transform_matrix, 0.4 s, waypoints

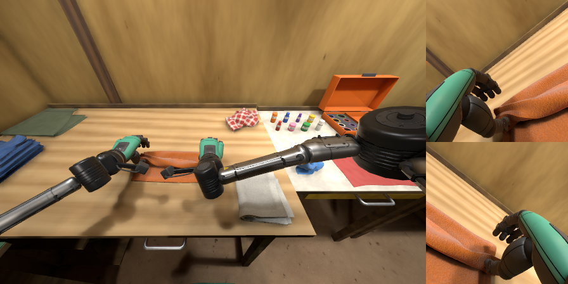R 529 23 874, 48 0 -88, 88 0 48, 44, tips 15 17 124, 21 77 126, 4 77 125, -13 77 122, -28 79 109. L 543 263 871, 47 1 -88, -88 0 -47, 45, tips 15 -17 124, 21 -77 125, 4 -77 125, -13 -77 122, -28 -79 110. Base. Head 0 32. Camera 165 0 1262, 75 0 -66, 0 -100 0
right matrix: 0.005 0.876 0.483 0.529 1.000 -0.004 -0.003 0.023 -0.001 0.483 -0.876 0.874; gripper: 0.044; thumb: 0.015 0.017 0.124; index: 0.021 0.077 0.126; middle: 0.004 0.077 0.125; ring: -0.013 0.077 0.122; little: -0.028 0.079 0.109
left matrix: -0.001 -0.881 0.474 0.543 -1.000 0.003 0.005 0.263 -0.006 -0.474 -0.881 0.871; gripper: 0.045; thumb: 0.015 -0.017 0.124; index: 0.021 -0.077 0.125; middle: 0.004 -0.077 0.125; ring: -0.013 -0.077 0.122; little: -0.028 -0.079 0.110
base: 0.000 0.000 0.000
head: 0.001 0.551

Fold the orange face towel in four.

right matrix: 0.006 0.889 0.457 0.526 1.000 -0.005 -0.003 0.021 -0.001 0.457 -0.889 0.907; gripper: 0.055; thumb: 0.015 0.011 0.124; index: 0.021 0.082 0.126; middle: 0.004 0.083 0.125; ring: -0.013 0.082 0.122; little: -0.028 0.085 0.109
left matrix: 0.000 -0.894 0.448 0.540 -1.000 0.003 0.006 0.263 -0.006 -0.448 -0.894 0.904; gripper: 0.055; thumb: 0.015 -0.012 0.124; index: 0.021 -0.082 0.125; middle: 0.004 -0.083 0.125; ring: -0.013 -0.082 0.122; little: -0.028 -0.085 0.110
head: 0.000 0.553
